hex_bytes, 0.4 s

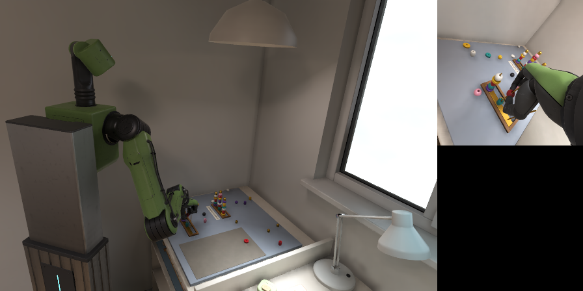R -100 785 1119, 3 100 4, 52 -5 85, 5, tips 18 32 106, 18 61 109, 6 43 67, -10 41 60. Base. Camera 1624, 2 33 94, 100 -7 0

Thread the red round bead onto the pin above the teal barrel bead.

8017FF815800800800FAA8008008008067F17F080080D8018008067F0800800800
